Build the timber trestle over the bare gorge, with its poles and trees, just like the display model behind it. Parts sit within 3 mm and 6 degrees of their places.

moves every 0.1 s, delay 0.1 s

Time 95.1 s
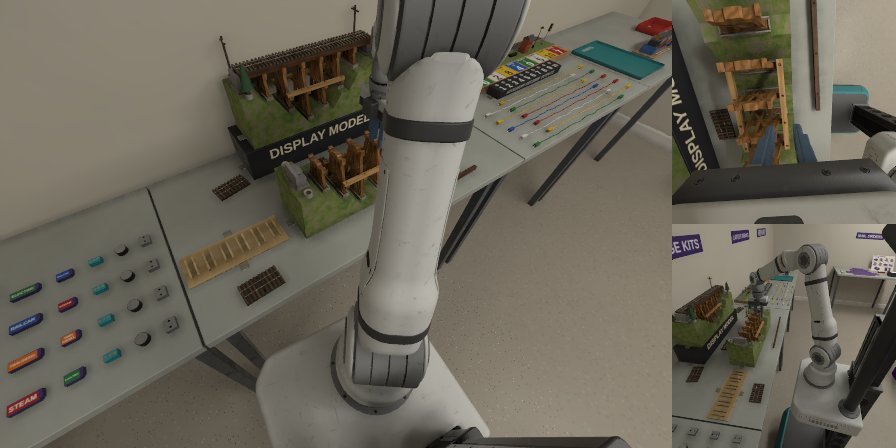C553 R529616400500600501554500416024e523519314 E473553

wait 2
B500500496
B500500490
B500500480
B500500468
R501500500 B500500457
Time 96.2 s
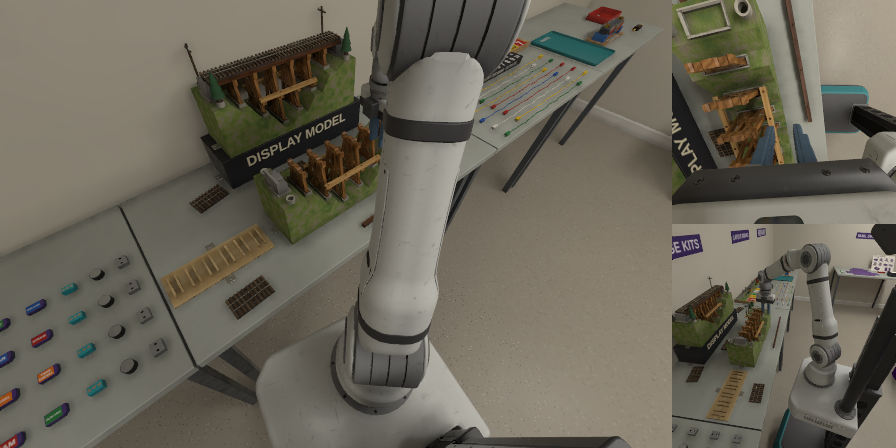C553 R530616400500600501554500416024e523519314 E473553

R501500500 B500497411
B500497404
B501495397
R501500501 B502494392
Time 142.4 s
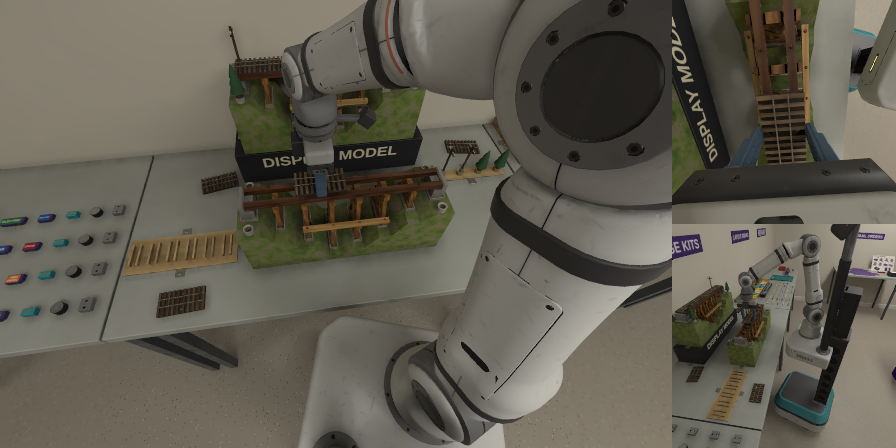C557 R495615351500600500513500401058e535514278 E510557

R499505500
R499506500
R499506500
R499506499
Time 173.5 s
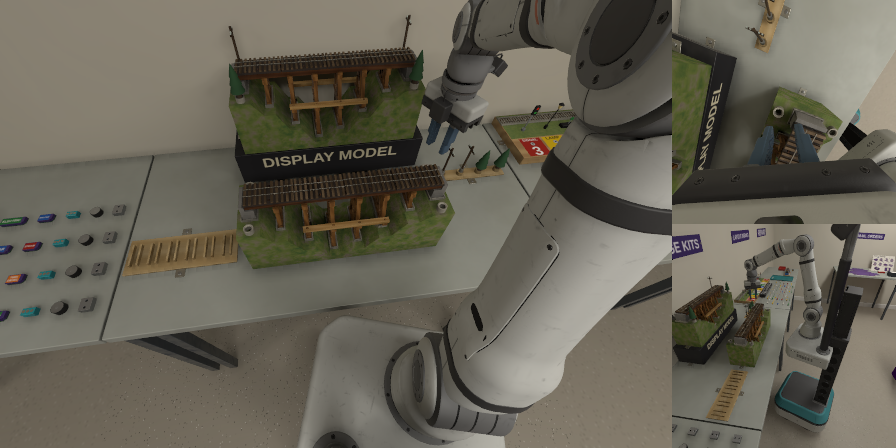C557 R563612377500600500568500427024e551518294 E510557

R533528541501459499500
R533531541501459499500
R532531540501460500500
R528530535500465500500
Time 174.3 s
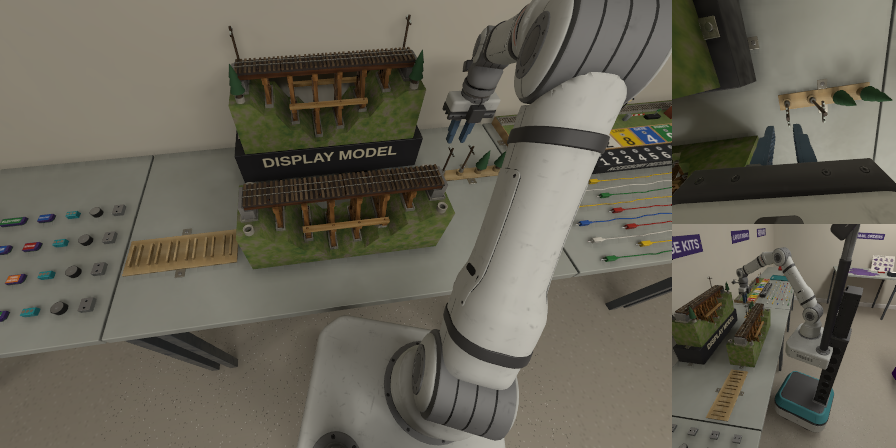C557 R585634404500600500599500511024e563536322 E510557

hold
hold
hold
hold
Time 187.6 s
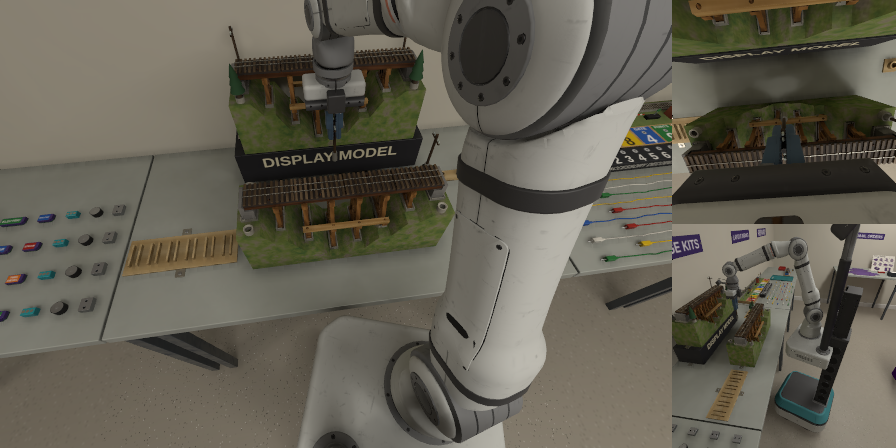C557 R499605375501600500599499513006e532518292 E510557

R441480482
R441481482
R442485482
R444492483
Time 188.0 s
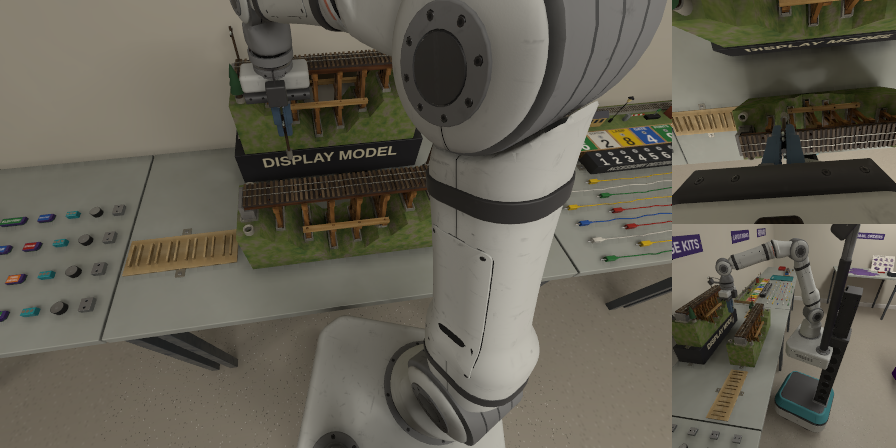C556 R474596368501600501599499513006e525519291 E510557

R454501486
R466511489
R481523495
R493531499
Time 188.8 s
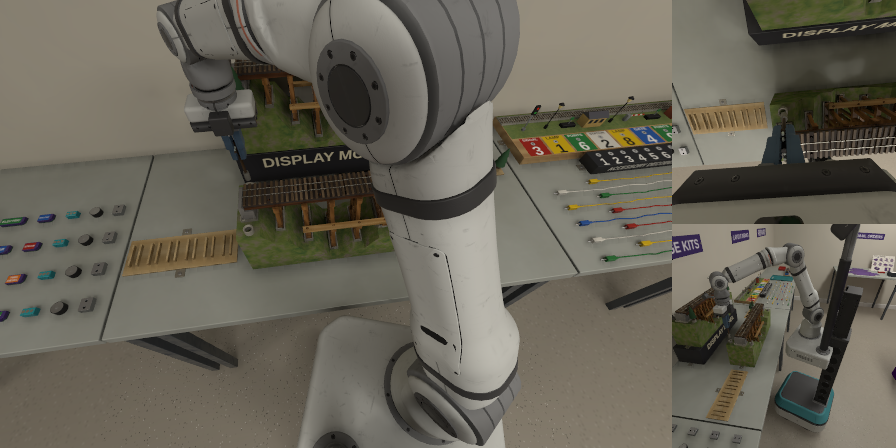C556 R453608362500600500599500513006e514524295 E510557

hold
hold
hold
R500500500
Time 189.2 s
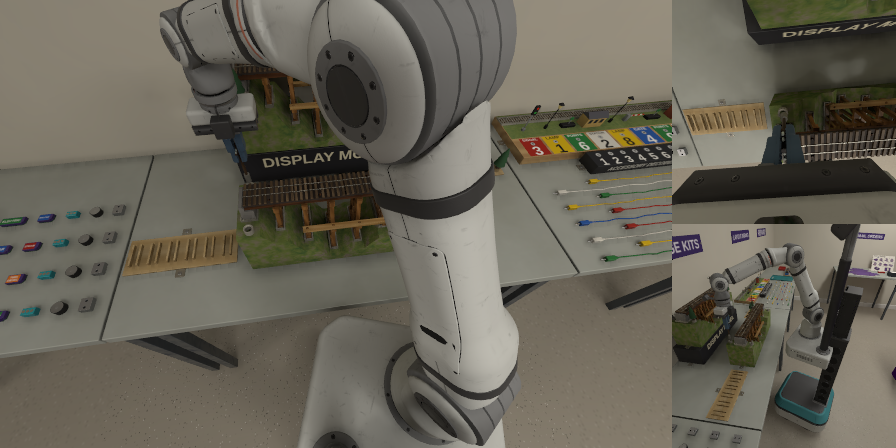C557 R453608362500600500599500513006e514524294 E510557

R500502500
R499505499
R499506499500499501500
R499506499
R500505499
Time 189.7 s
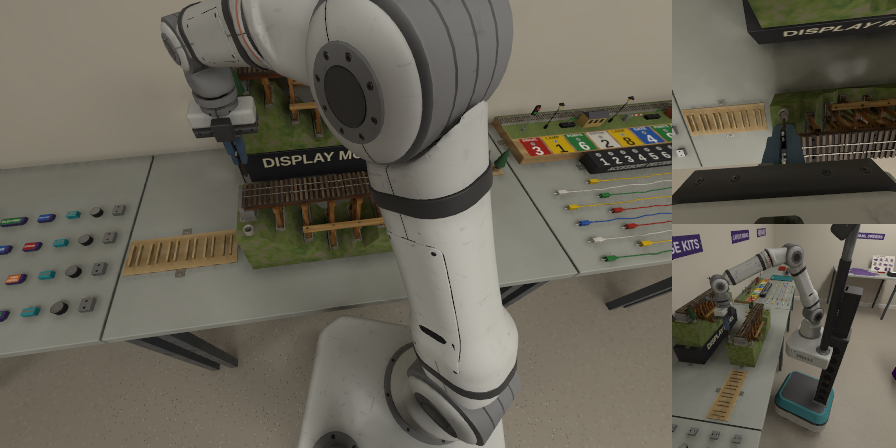C557 R453610361500600500599500514006e513524295 E510557

R500505500
R500506500
R500506500
R500507500
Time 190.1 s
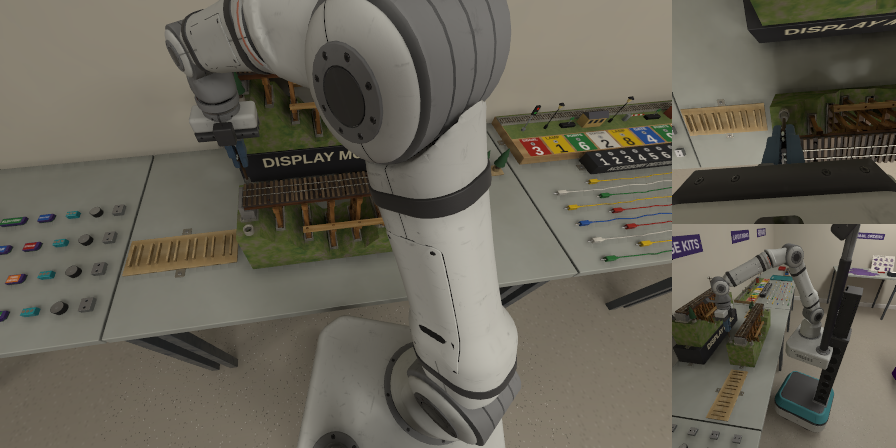C556 R453612361499600500599501514006e513524295 E510557

R500506500
R500506500
hold
hold
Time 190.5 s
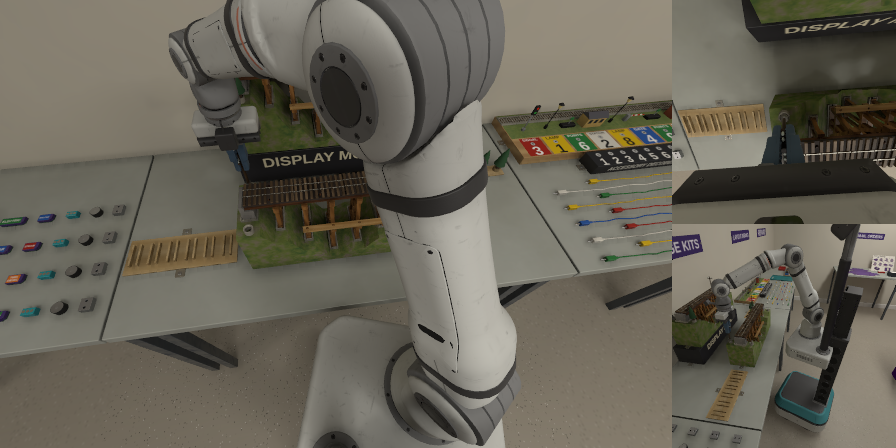C556 R453614361499600500599501514006e513524295 E510557

R500501500500500500513
R500500500
hold
hold
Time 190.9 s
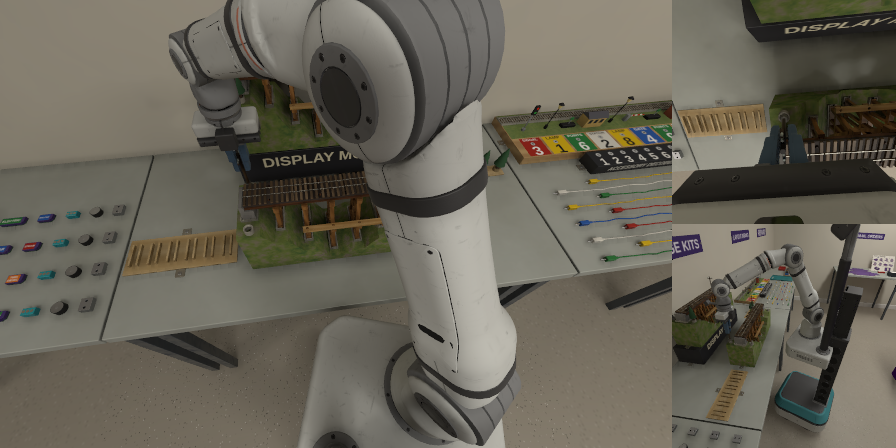C557 R453614361499600500599501514018e513524295 E510557

hold
hold
hold
hold
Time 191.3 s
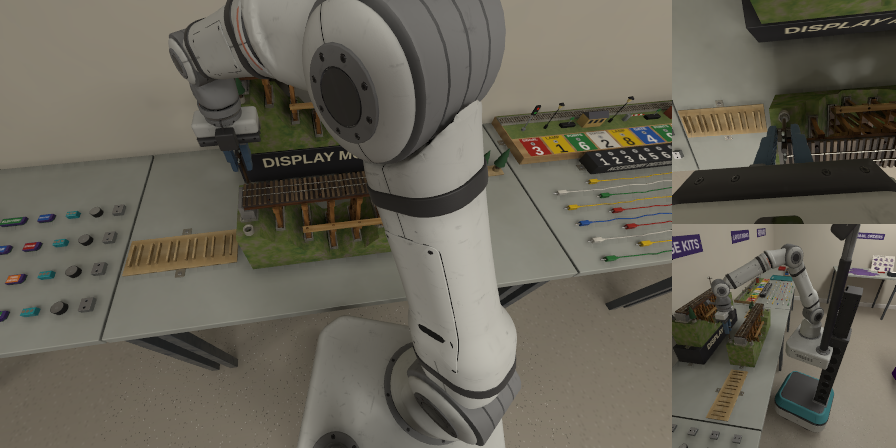C557 R453614361499600500599501514019e513524295 E510557

hold
hold
R500488500
R500475500
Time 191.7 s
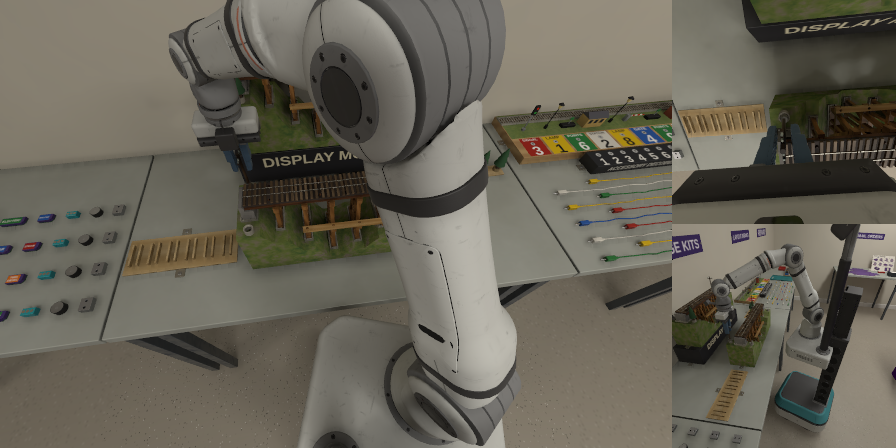C557 R453614361499600500599501514019e513524295 E510557

R501465500
R505463501500500500532
R519470505
R535480510
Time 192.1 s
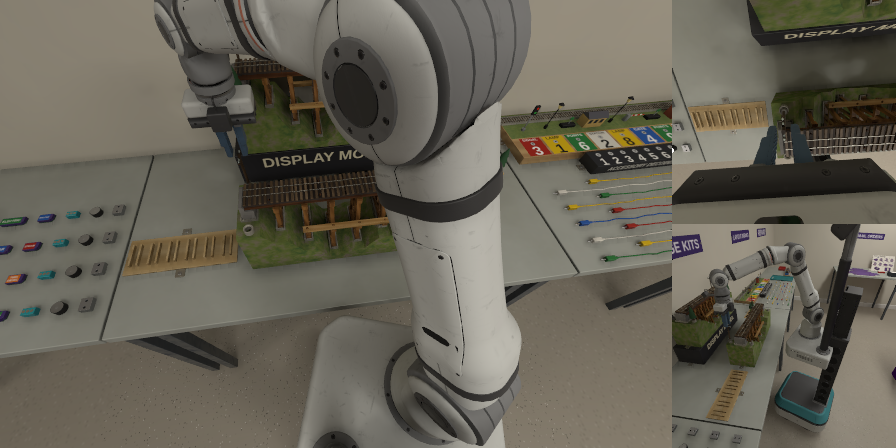C556 R454600362499600501599501514025e517522292 E510557

R551492515
R560502517
R563510518
R564514519
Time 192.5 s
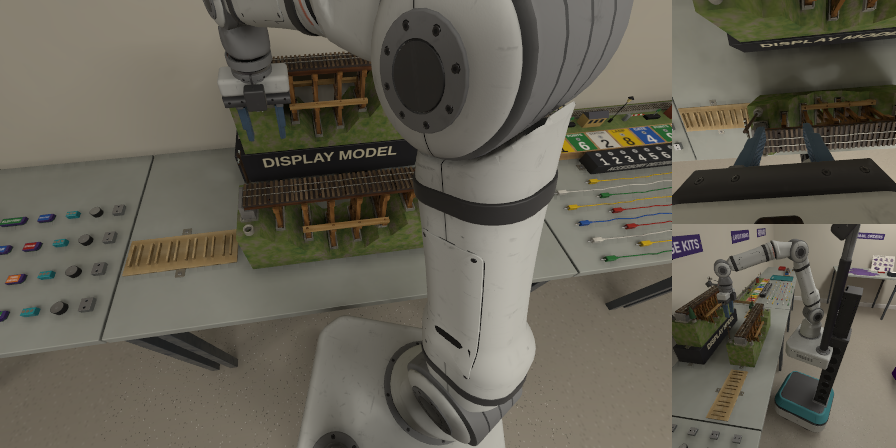C557 R472598367499600500599501514051e524519291 E510557

R563516519
R563517519
R563517518
R564516518
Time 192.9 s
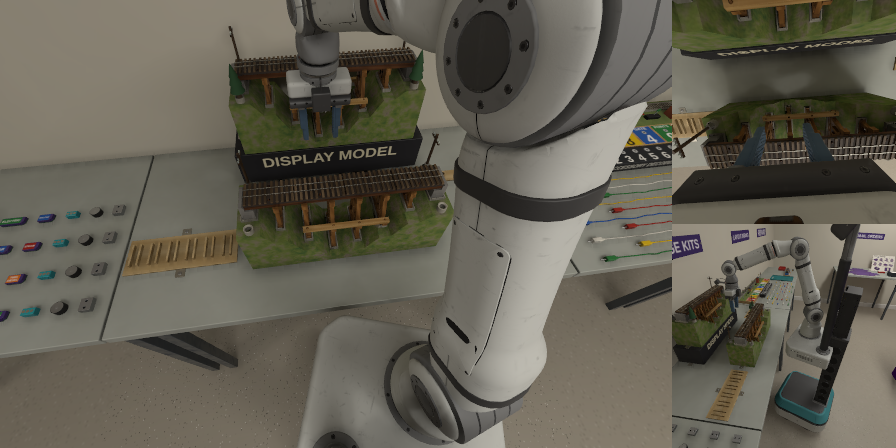C556 R498604374499600500599501514051e533518291 E510557

R563516519
R563517519
R563517519
R563516519
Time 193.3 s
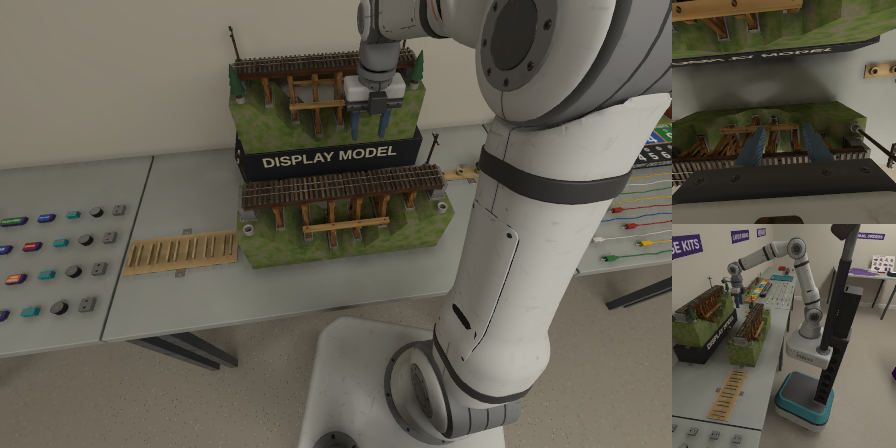C556 R524611382499600500599501514051e540518295 E510557

R563516519
R563517519
R563518520
R563519520
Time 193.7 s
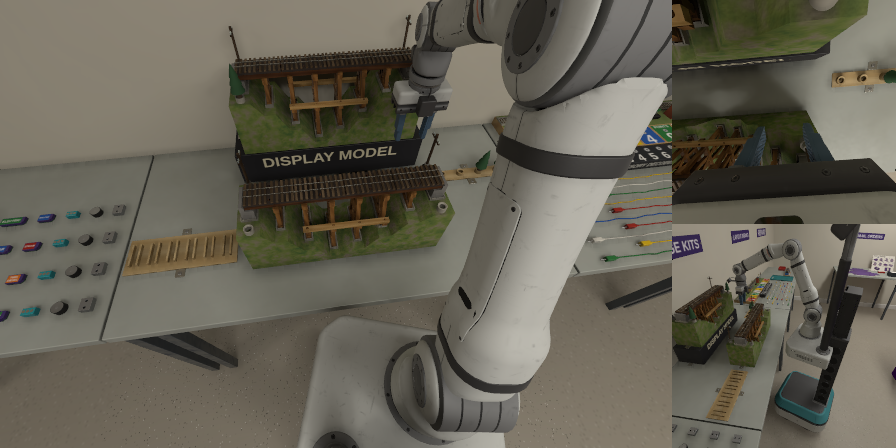C557 R554618390499600500599501514051e550523305 E510557

R562520519
R562520519
R562519519
R563519519
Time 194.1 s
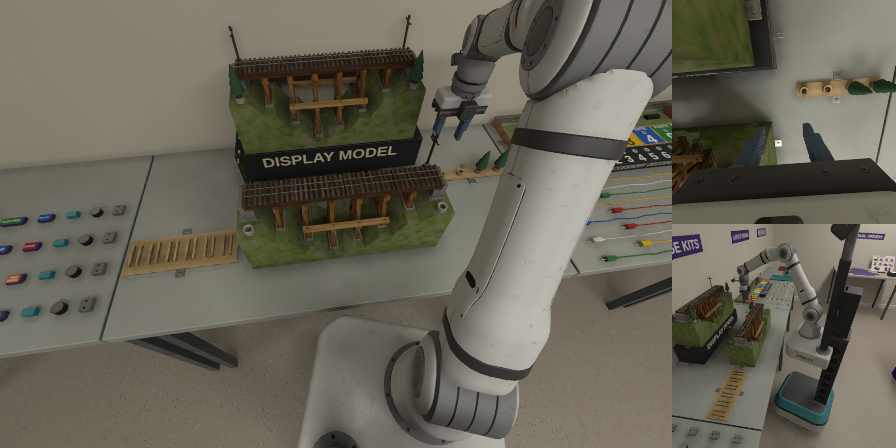C556 R580627398499600500599501514051e561531316 E510557

R562519519
R560519518
R551520516
R541520513
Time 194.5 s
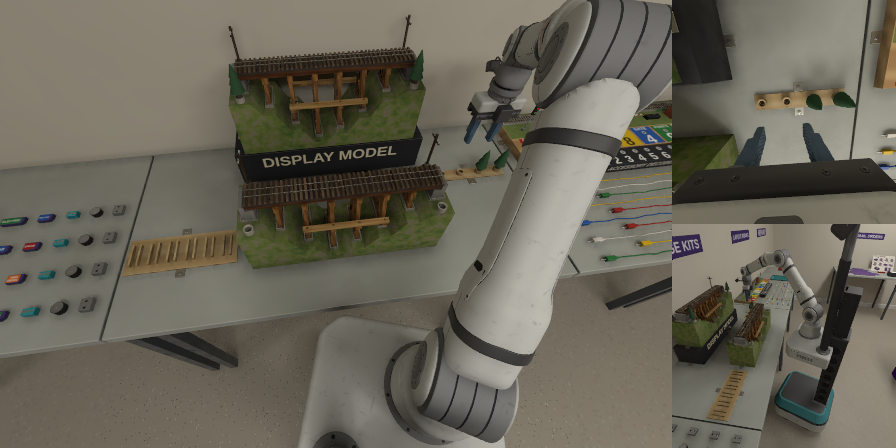C557 R602634404499600500599501514051e571539323 E510557

R526518509
R514515505
R505509501
hold
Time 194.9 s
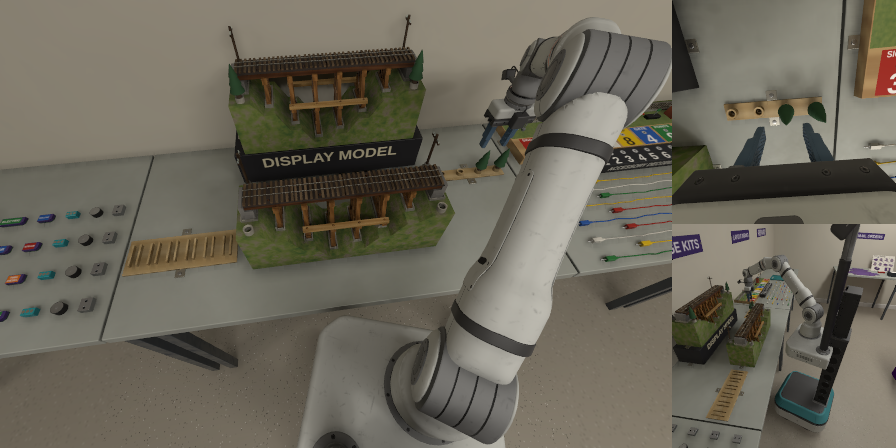C557 R615642408499600500599501514051e579548329 E510557

hold
hold
hold
R500513500500501499500
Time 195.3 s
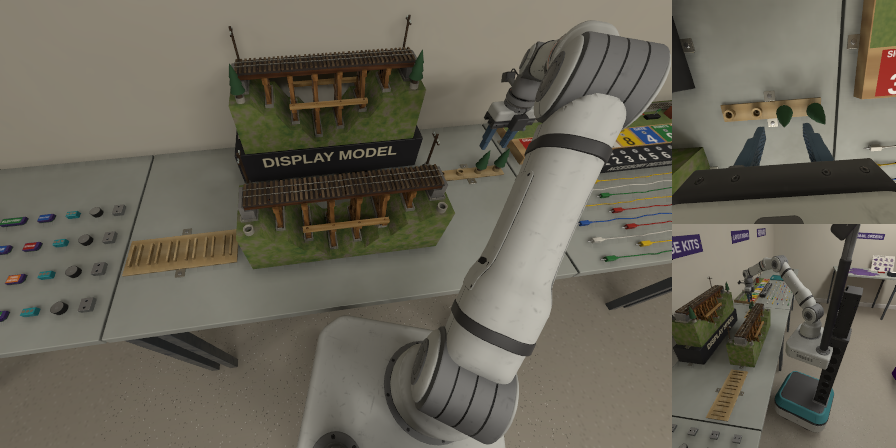C557 R615642408499600500599501514051e579548329 E510557

R500527500499501498500
R500540501
R500543501
R501536500
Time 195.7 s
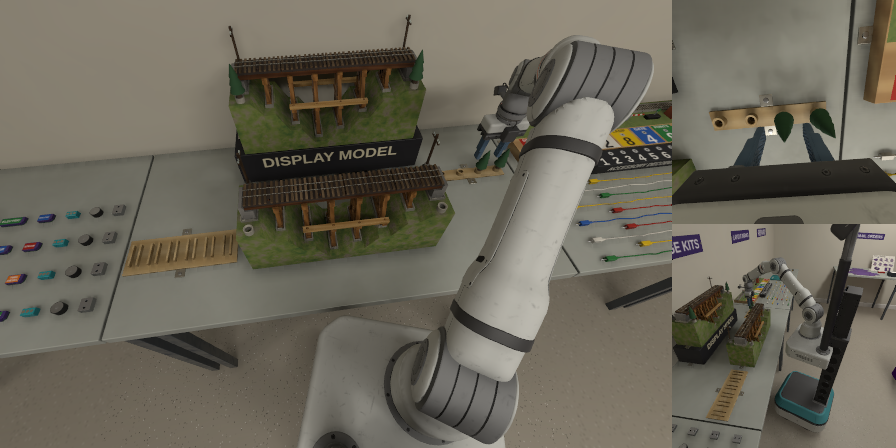C557 R615656408501600499599499513051e580554333 E510557

R501525500
R500512500
hold
R500500499
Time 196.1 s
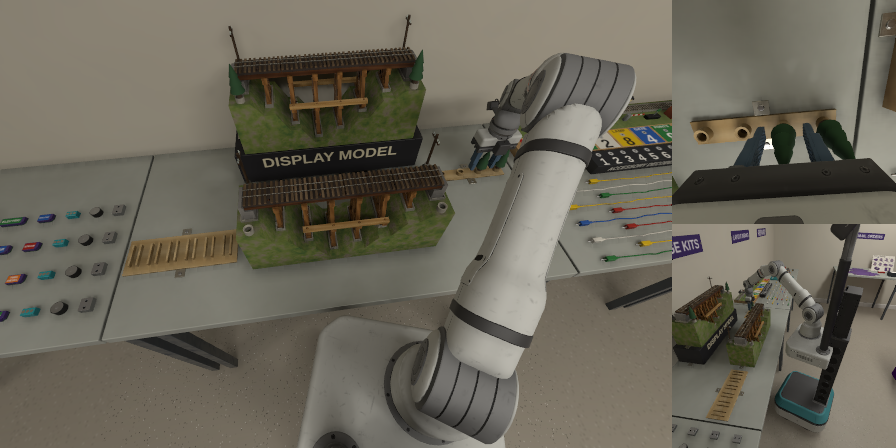C557 R615663408501600499599499513051e581557335 E510557

R500500500500500500476
R500500500
hold
hold
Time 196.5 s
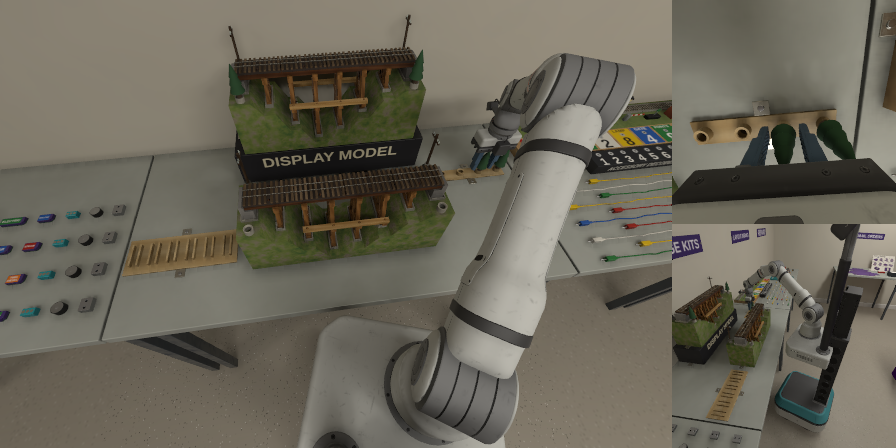C557 R615663408501600499599499513032e581557335 E510557

hold
hold
R500500500500500500493
R500500500500500500504
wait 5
R500488499
R499476498
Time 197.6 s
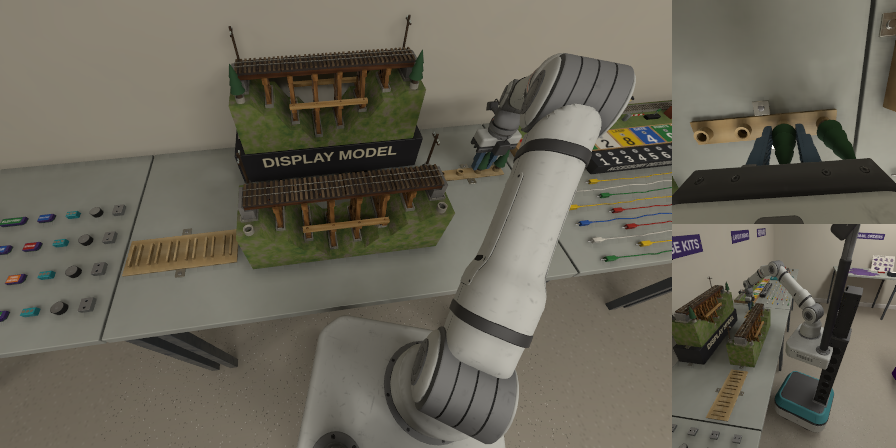C557 R615663408501600499599499513031e581557335 E510557

R492463489
R483459479
R473457469
R467459462
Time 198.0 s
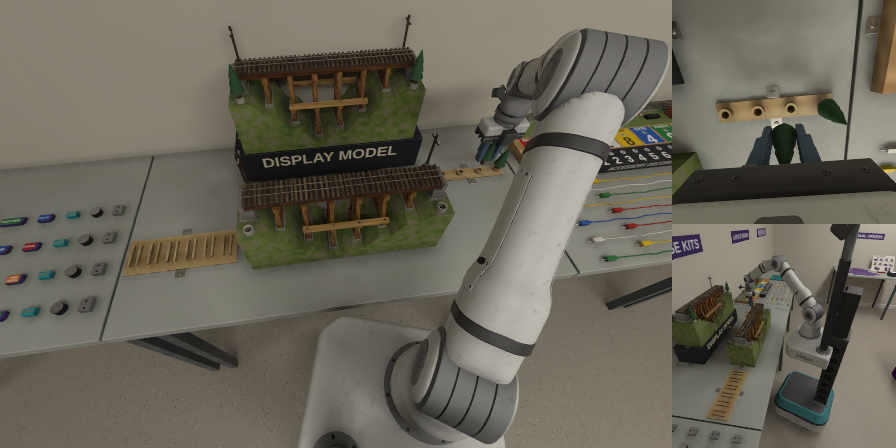C557 R611648403501600500599499513031e577547329 E510557

R465460458500500501500
R464461456
R463461456
R463462456
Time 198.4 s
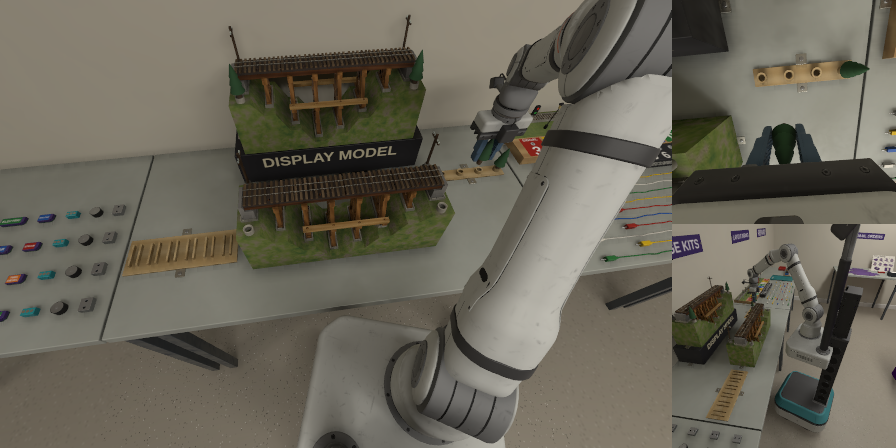C557 R594630384501600500599499513031e564526307 E510557

R463462457
R464462456
R463463457
R464466457
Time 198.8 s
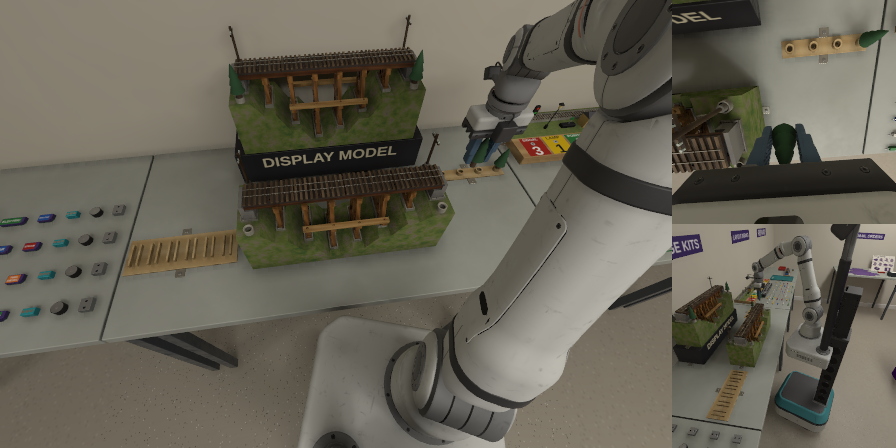C556 R579614366501600500599499513031e554515285 E510557

R465476458
R467486460
R470499465500500501500
R476509472
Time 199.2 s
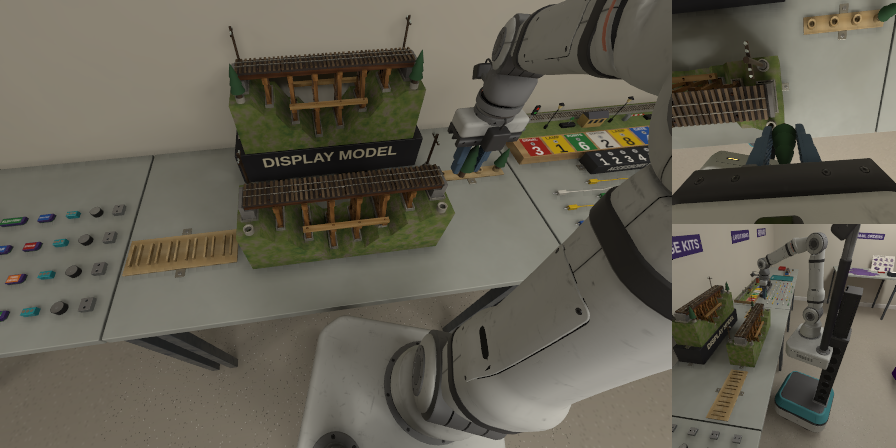C556 R566608350501600501599499513031e547512266 E510557

R486522484
R494531494
R499530500
R500522501
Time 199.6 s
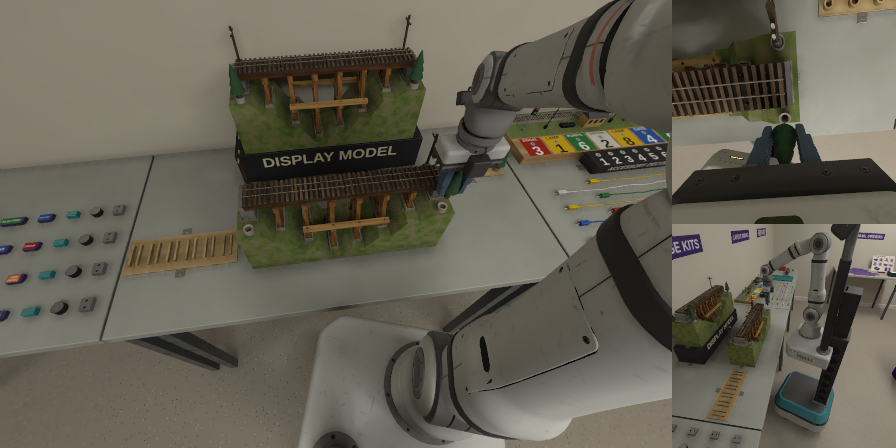C557 R562618346500600500599500513031e547512266 E510557

R500510500
hold
R500500500
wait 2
R500502500
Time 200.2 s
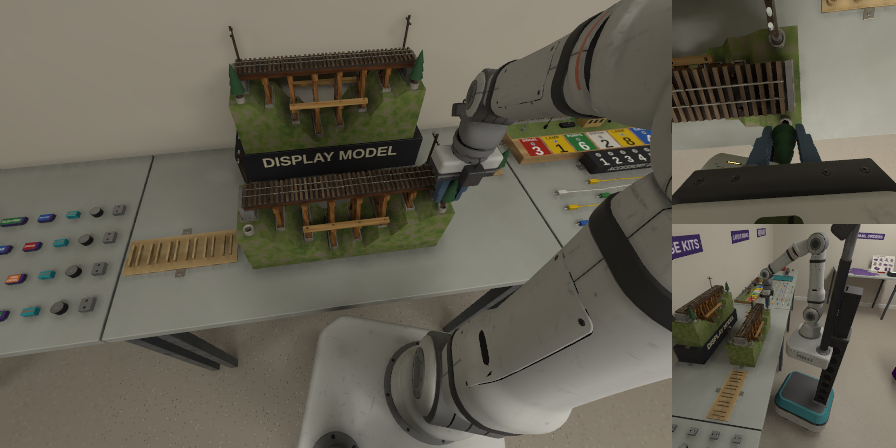C556 R562621346500600500599500513031e548512268 E510557

R501504500
R501506501499500500500
R501506501
R500506501
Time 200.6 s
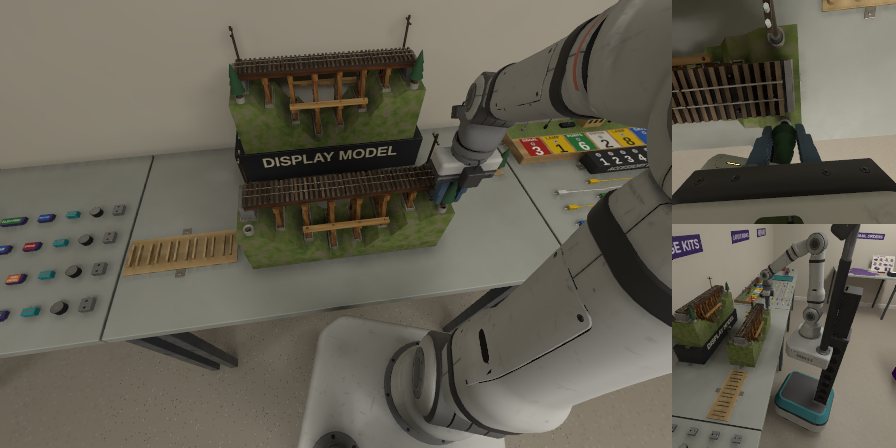C556 R562623346500600500599500513031e548512270 E510557

R500505500
R500506500
R500507500
R500506500
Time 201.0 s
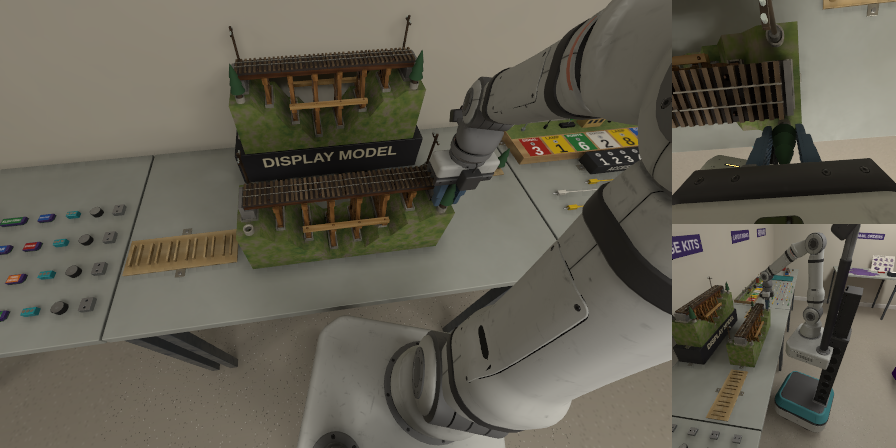C557 R562626346500600499599500513031e548512271 E510557

R500504500
hold
hold
R500501500500500500513
R500500500
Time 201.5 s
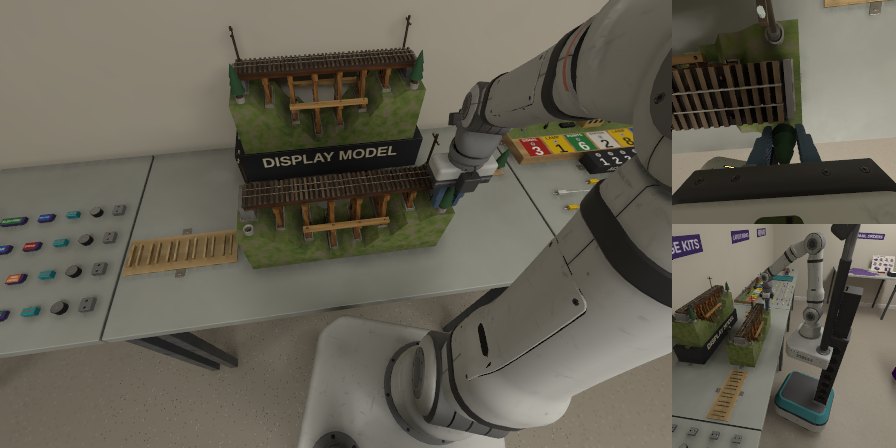C556 R562626346500600500599500513031e548512272 E510557

hold
hold
hold
hold
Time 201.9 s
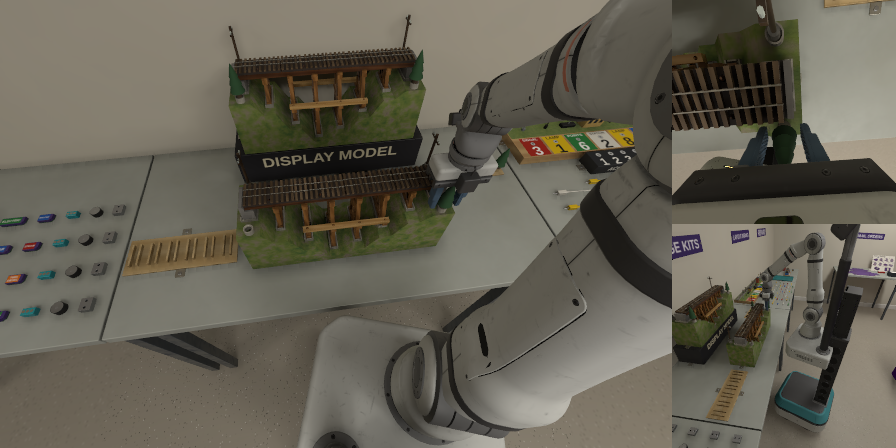C556 R562627346500600500599500513044e548512272 E510557

hold
hold
R500489500
R500476500
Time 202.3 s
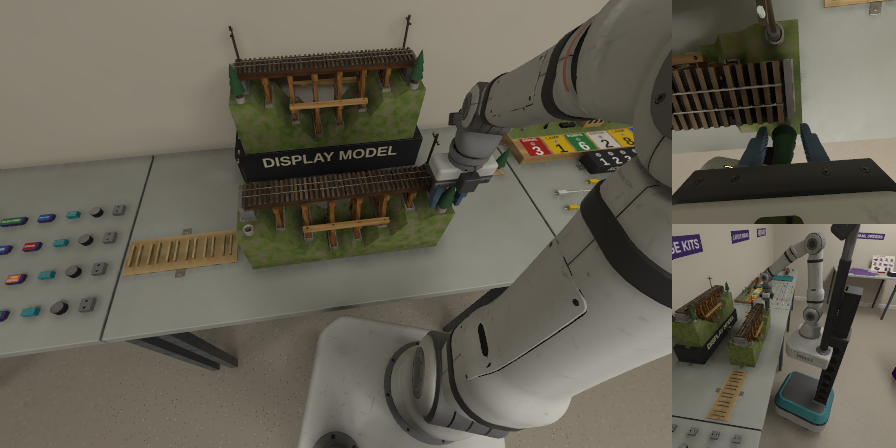C557 R562626346500600500599500513044e548512272 E510557

R500462500
R500455500
R503457503
R508466507500500500506
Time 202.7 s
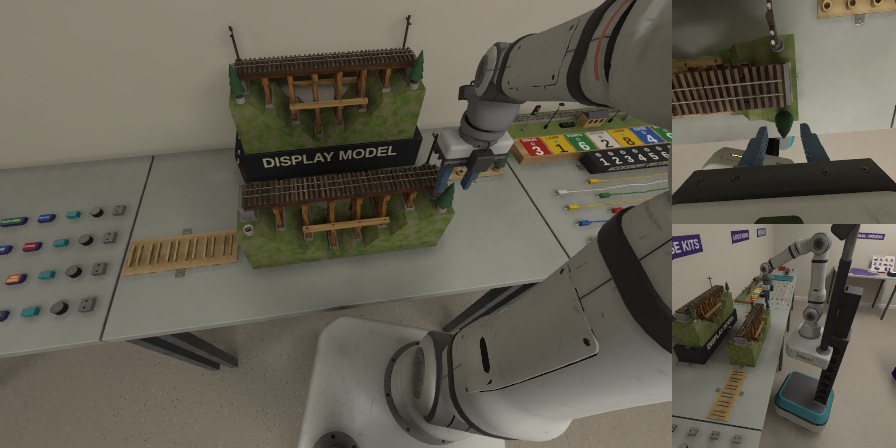C556 R562610347500600500599500513044e547512264 E510557

R520478518
R531489530
R539501538
R542511541
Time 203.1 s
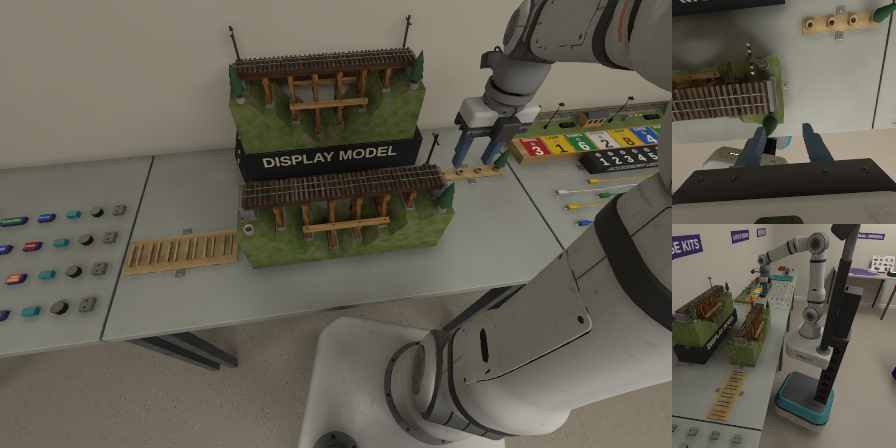C557 R574603357500600500599500513050e550512272 E510557

R543519541
R543524542
R543527542
R543528541
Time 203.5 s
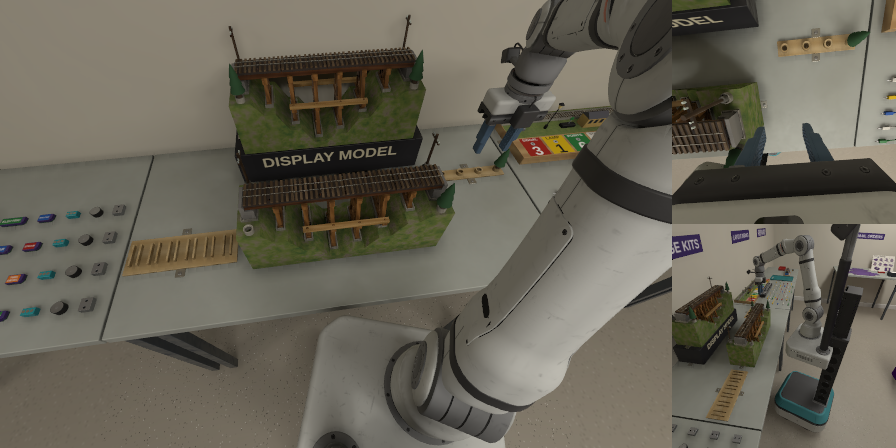C557 R592612374500600499599501513050e560518293 E510557

R543528541
R543528541
R543529542
R543529541
